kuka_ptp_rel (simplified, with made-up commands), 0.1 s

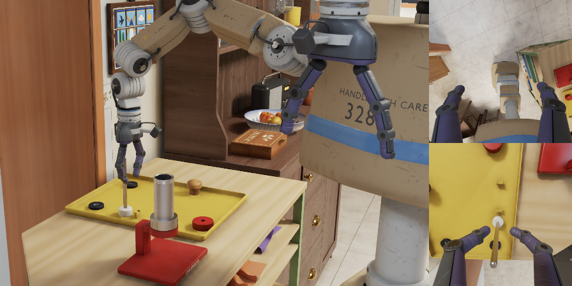R joints 18 109 -61 89 -48 19 63, 147 -678 122, -1 0 -100, 94 34 0, 34, tips 0 -26 146, 0 25 146. L joints 150 -12 -141 72 -40 74 -89, 404 68 434, 0 0 -100, 0 -100 0, 126, tips 0 75 146, 0 -74 147. Torso joints 638. Base. Camera 1030 451 633, -70 -66 -28, -69 72 2

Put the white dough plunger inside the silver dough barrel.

R: PTP_REL {A1 -0.15, A2 -0.13, A3 -0.21, A4 -0.76, A5 0.19, A6 0.42, A7 -0.48}
R: GRIP(38.2)
